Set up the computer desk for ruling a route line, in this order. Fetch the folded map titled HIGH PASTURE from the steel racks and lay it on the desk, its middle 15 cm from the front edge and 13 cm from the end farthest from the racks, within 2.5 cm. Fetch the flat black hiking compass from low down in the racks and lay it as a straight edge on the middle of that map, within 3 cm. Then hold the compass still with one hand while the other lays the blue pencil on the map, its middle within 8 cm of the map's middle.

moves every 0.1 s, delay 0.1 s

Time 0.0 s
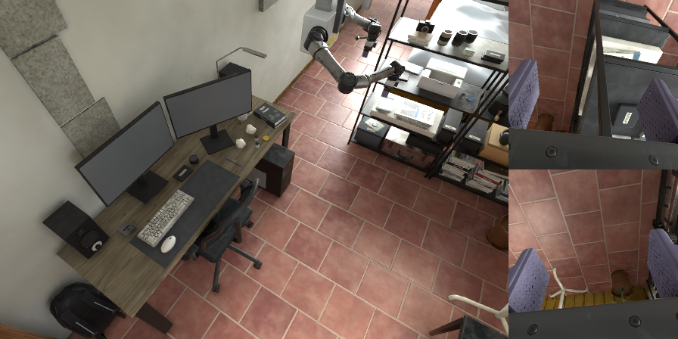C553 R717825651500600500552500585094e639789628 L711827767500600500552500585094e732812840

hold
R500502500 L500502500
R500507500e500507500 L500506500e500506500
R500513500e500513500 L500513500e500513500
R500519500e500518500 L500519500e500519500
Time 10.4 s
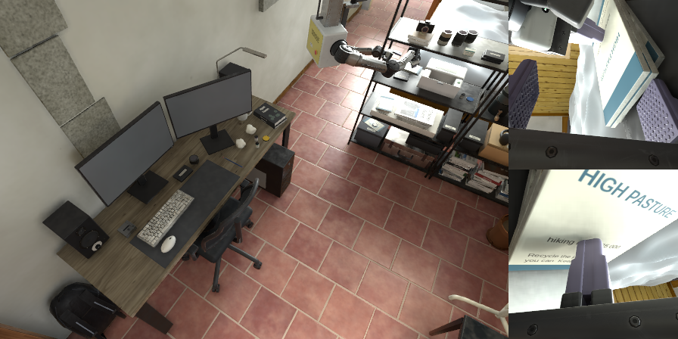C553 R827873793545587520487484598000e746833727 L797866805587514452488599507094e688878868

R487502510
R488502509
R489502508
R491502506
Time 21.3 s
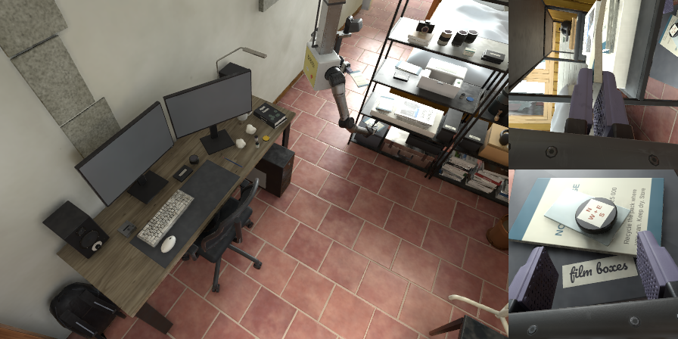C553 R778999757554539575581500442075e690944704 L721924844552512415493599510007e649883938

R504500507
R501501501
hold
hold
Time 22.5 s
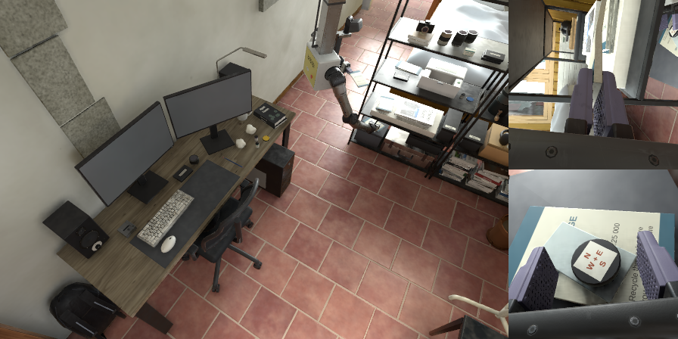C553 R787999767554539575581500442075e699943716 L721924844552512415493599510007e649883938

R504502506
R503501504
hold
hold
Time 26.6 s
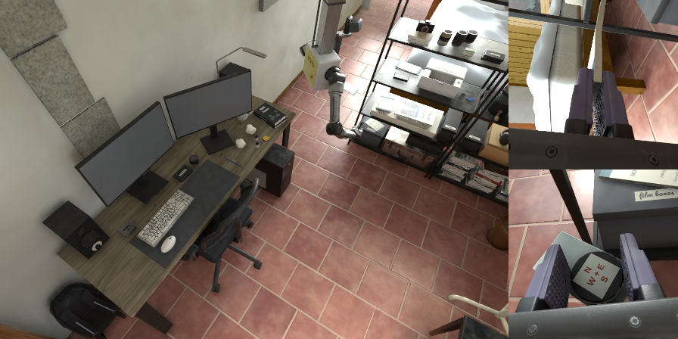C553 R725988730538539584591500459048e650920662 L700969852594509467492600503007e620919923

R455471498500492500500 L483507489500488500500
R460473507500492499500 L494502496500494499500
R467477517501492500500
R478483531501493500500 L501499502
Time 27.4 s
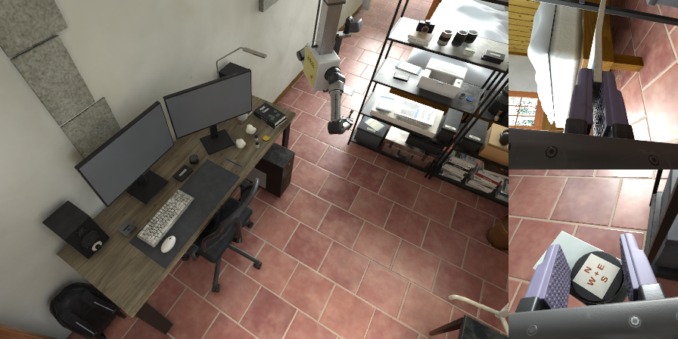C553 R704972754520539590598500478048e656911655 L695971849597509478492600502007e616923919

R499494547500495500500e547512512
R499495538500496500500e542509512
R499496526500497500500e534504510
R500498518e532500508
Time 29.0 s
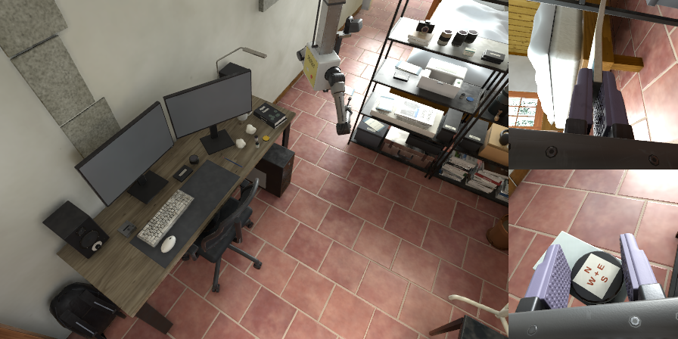C553 R703968783511539591599500488048e672926667 L695971849597509478492600502007e616923919

R500493500500499500500e500493500 L500493501e501492500
R500489500e500489500 L501489500e501488500
R500486500e500485500 L501486499e500485500
R500482500e500482500 L500482500e500482500
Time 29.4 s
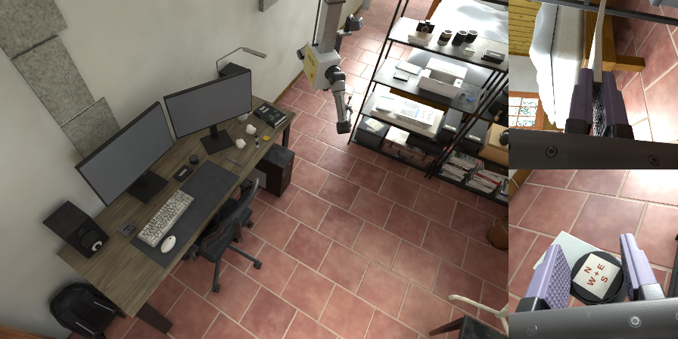C553 R703963783511539591599500488048e671921667 L696966849597509478492600502007e616918919

R500479500e499480500 L500479500e499480501
R500476500e498480499 L500476500e499478501
R500475500e498479499 L500474500e499477502
R500478500e499479500 L500477500e500478501
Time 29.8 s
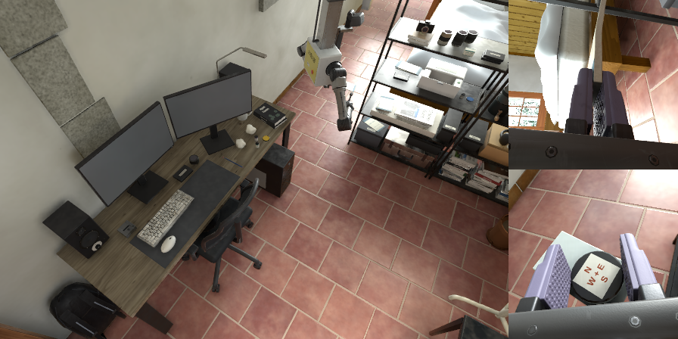C553 R703953783511539591599500489048e671912667 L695956849597509478491600502007e616909919

R500479500e500479500 L500479500e500479500
R500479501e500479500 L500480500e500480500
R500479500e501479500 L500480500e500479500
R500479500e500479500 L500479500e500479500
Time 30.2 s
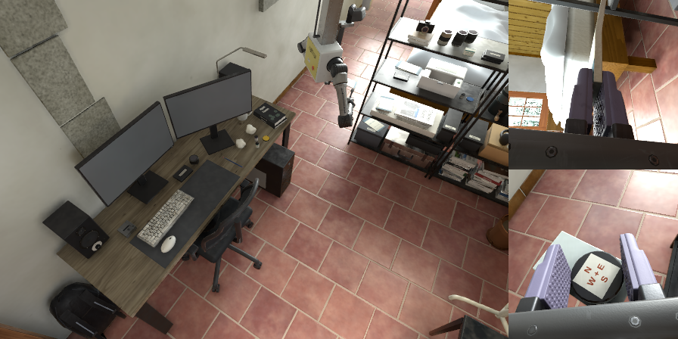C553 R703944783511539591599500488048e671903667 L695947849597509478492600502007e616900919

R500479500e500479500 L500478500e500479500
R500478500e500479500 L500478500e500479500
R500479500e500479500 L500480500e500479500
R500479500e500479500 L500479500e500479500
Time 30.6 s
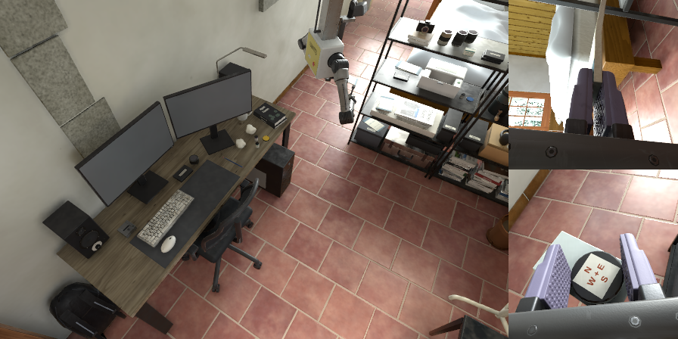C553 R703935783511539591599500489048e671894667 L695937849597509478491600502007e616890919

R500479500e500479500 L500479500e500479500
R500480500e501479500 L500480500e500480500
R500481500e501480500 L500481500e500480500
R501479500e500480500 L501479500e500480500
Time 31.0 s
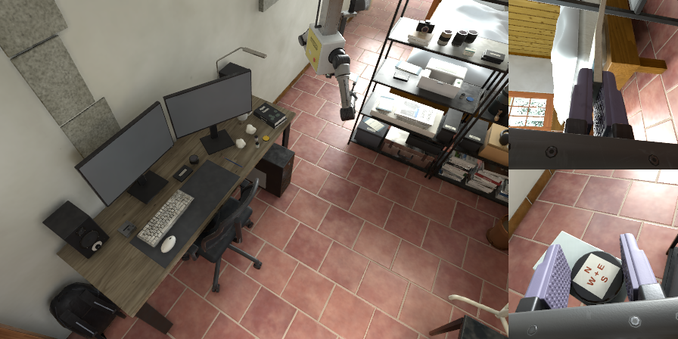C553 R703926783511539591599500488048e671885667 L695928849597509478491600502007e616882919

R500479500e500480500 L501479500e500479500
R500480500e500480500 L500480500e500480500
R500481500e500480500 L500481500e500480500
R500479500e500480500 L500479500e500479500
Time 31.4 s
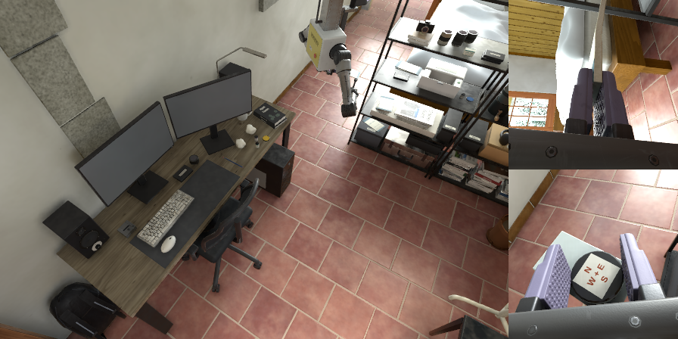C553 R703917783511539591599500488048e671876667 L695919849597509478491600502007e616873919

R500480500e500480500 L500479500e500480500
R500480500e500480500 L500479500e499480500
R500480501e501480500 L500480500e500480500
R500480500e500480500 L500481500e500480500
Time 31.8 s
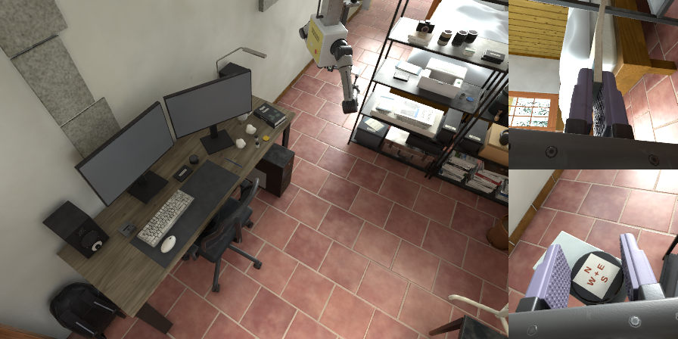C553 R703908783511539591599500488048e671867667 L695910849597509478491600502007e616864920

R500480500e500480500 L500480500e500480500
R500480500e500480500 L500480500e500480500
R500479500e500480500 L500479500e500480500
R500480500e500480500 L500480500e500480500
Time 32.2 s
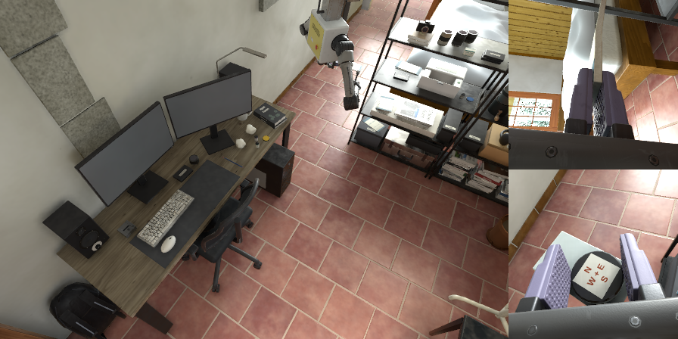C553 R703899783511539591599500488048e671858667 L695902849597509478492600502007e616855920

R500480500e500480500 L500480500e500480500
R500480500e500480500 L500480500e500480500
R500481500e501480500 L500481500e500480500
R500481500e501480500 L500481500e500480500
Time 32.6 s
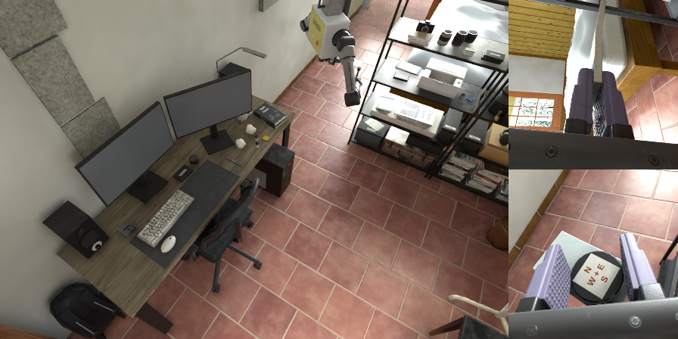C553 R703891783511539591599500488048e671849667 L695893849597509478491600502007e616846919

R501482500e501480500 L500482500e500481499
R500485500e502480501 L500485500e501482498
R500489500e502484501 L500488500e501486498
R500493500e501491500 L501492500e500491499
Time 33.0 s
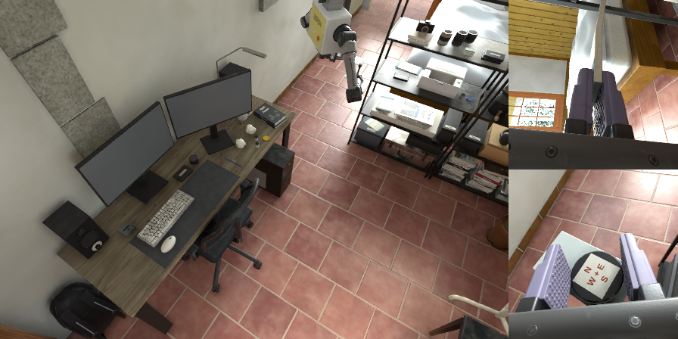C553 R703884783511539591599500488048e671841668 L695887849597509478492600502007e616839919

R500496500e500497500 L500496500
Re500499499
L500499500
hold
hold
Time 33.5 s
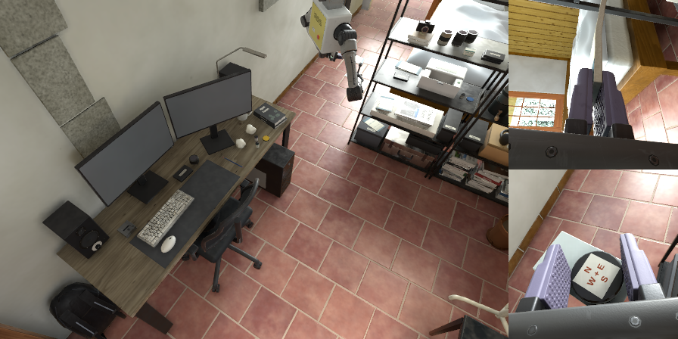C553 R703883783511539591599500488048e672840667 L696886849597509478492600502007e616838919

hold
R500498500 L500498500
R500495500e499496500 L500495500e500495500
R500492500e500491500 L500492500e500491500
R500489500e501487500 L500488500e500488500
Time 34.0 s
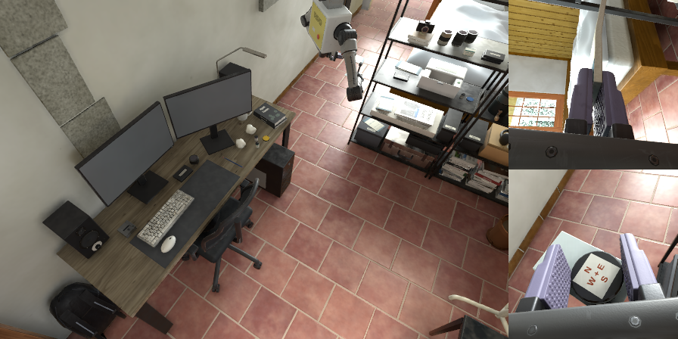C553 R703881783511539591599500488048e671839667 L695884849597509478492600502007e616836919

R500485500e500485500 L500485500e500485500
R500481500e500482500 L500481500e500481500
R500478500e499480500 L500478500e500479501
R500475500e498480499 L500475500e499478501
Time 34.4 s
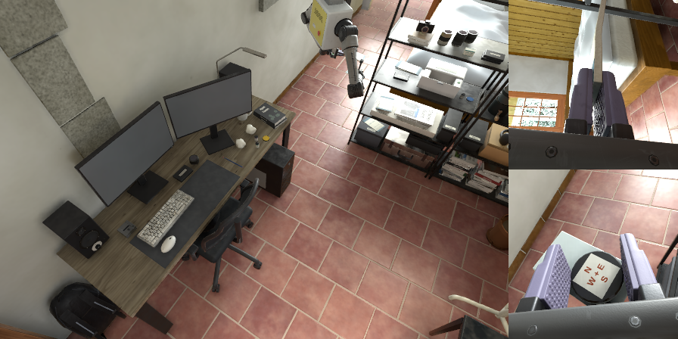C553 R703873783511539591599500488048e671831667 L695876849597509478492600502007e616828919

R500475500e498480499 L500475500e499478502
R500478500e499480500 L500478500e500479501
R500480500e500480500 L500481500e500480500
R500480500e500480500 L500481500e500480500
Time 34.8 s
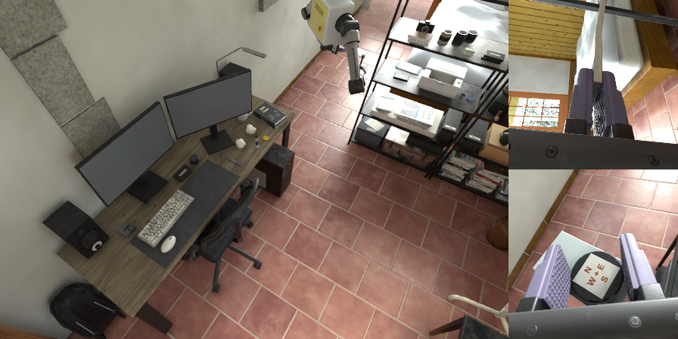C553 R703863783511539591599500489048e671822667 L695866849597509478492600502007e616819919

R500480500e500480500 L500480500e500480500
R500479500e500480500 L500479500e500479500
R500480501e501480500 L500479500e500480500
R500481500e501480500 L500481500e500481500
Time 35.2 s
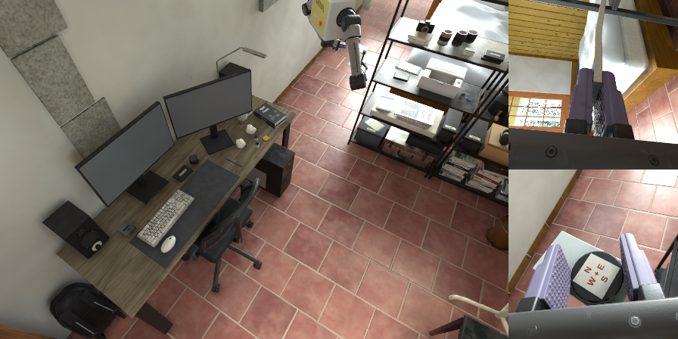C553 R703854783511539591599500488048e671813667 L695857849597509478492600502007e616810920

R501480500e500480500 L500480500e500480500
R500480500e500480500 L500480500e500480500
R500480500e500480500 L500480500e500480500
R500481500e500480500 L500480500e500480500
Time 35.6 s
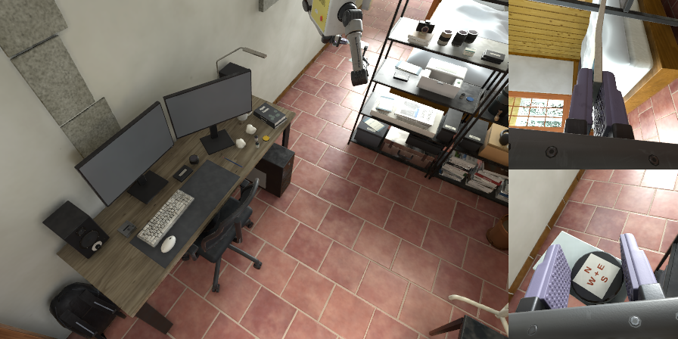C553 R703846783511539591599500488048e671805667 L695848849597509478491600502007e616801920

R500479500e500480500 L501479500e500479500
R500479500e500479500 L501479500e500480500
R500480500e500479500 L500480500e500480500
R500479500e500479500 L500479500e500479500
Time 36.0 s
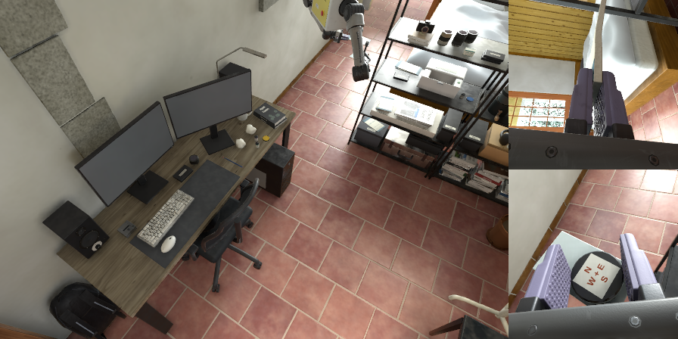C553 R703837783511539591599500488048e671796667 L695839849597509478492600502007e616792919

R500479500e500479500 L500479500e500479500
R500479500e500479500 L500478500e500479500
R500480500e500479500 L500480500e500480500
R500479500e500479500 L500480500e500480500
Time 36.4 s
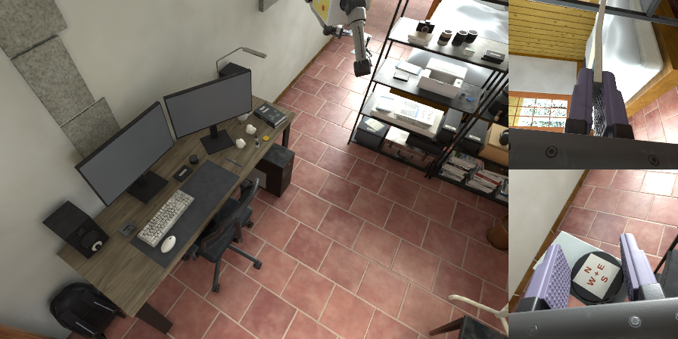C553 R703828783511539591599500488048e671786667 L695830849597509478491600502007e616783919

R500478500e500479500 L500479500e500479500
R500478500e500479500 L500478500e500479500
R500480500e500480500 L500479500e500479500
R500480500e501480500 L500480500e500480500
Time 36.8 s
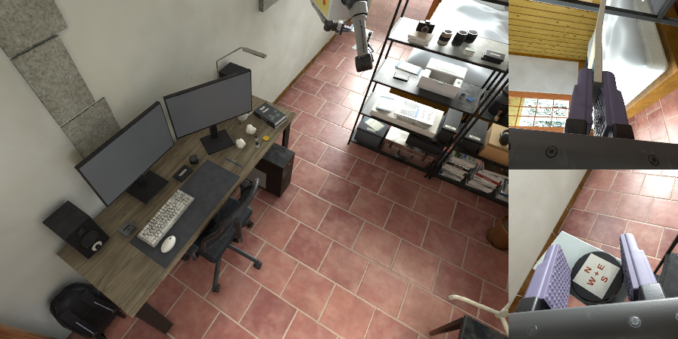C553 R703818783511539591599500489048e671777667 L695821849597509478491600502007e616774920

R500481500e501480500 L500481500e500481500
R500480500e500480500 L500480500e500480500
R500479500e500480500 L500479500e500479500
R500479500e500480500 L500479500e500480500
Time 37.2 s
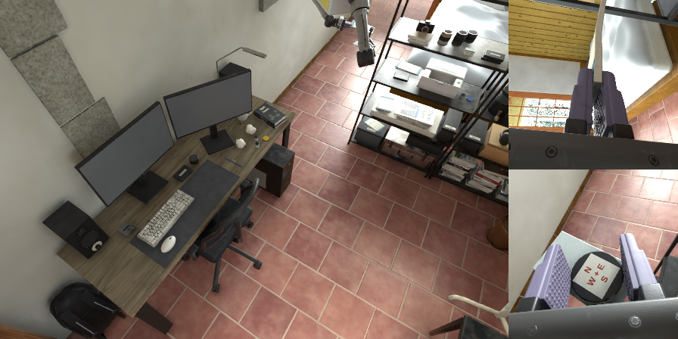C553 R703810783511539591599500488048e671769667 L695812849597509478491600502007e616765920

R500481500e500480500 L500480500e500480500
R500481500e500480500 L500481500e500480499
R500482501e501480501 L500483500e500481499
R500485500e503480501 L500485500e501482498
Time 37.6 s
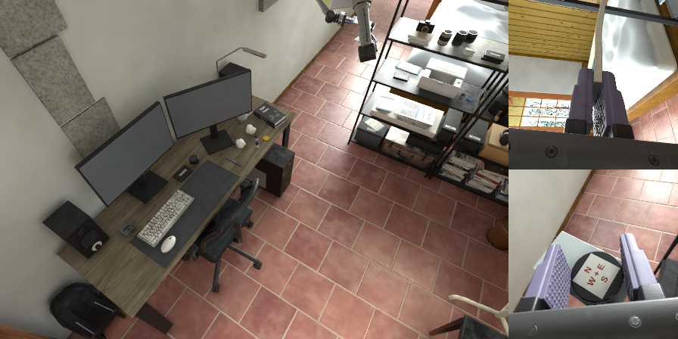C553 R703801783511539591599500488048e671760667 L695804849597509478492600502007e616757919

R500489500e503484500 L500488500e501486498
R500493500e501491500 L501492499e500492499
R500496500e500497500 L500496500
Re499499499
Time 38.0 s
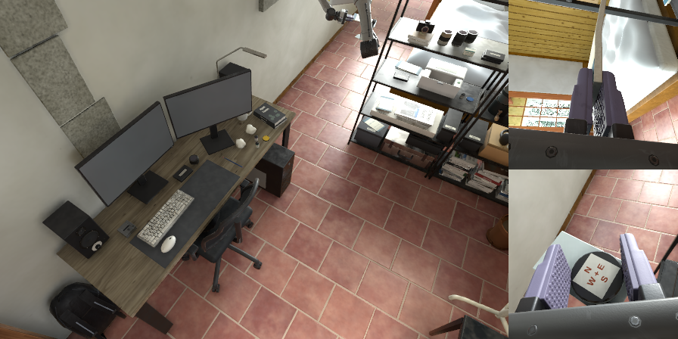C553 R703798783511539591599500488048e672755668 L696801849597509478491600502007e616753919

hold
hold
B499499499
B494494496
B486486490
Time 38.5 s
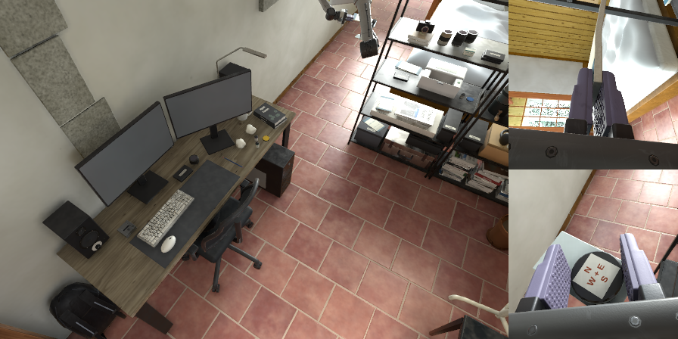C553 R703798782511539591599500488048e670755666 L695800848597509478492600502007e616753918

B476477484
L499500497 B468468478
B463461474
B459457471
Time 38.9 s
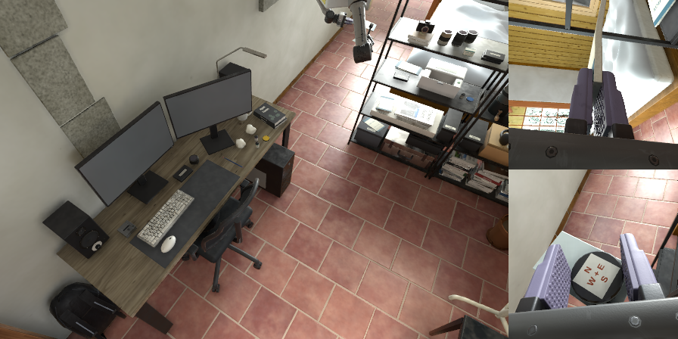C553 R693798762517539590598500482048e653755649 L689800828595509471492600503007e614753903

B457454470
B458453469
B462453470
B466456473
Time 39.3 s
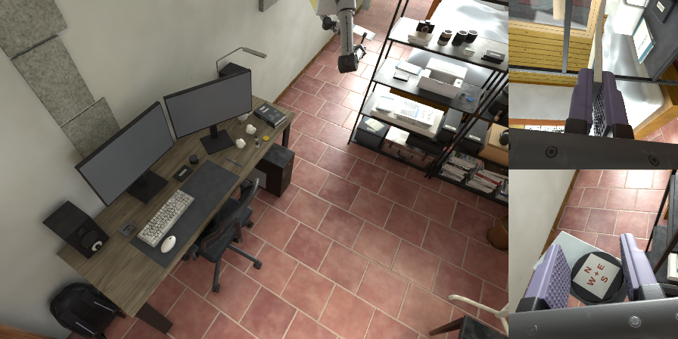C553 R676798732525539588596500473048e626755623 L679801799592509463492600503007e612753880

B471462477
B478469481
B485478487
B492489493
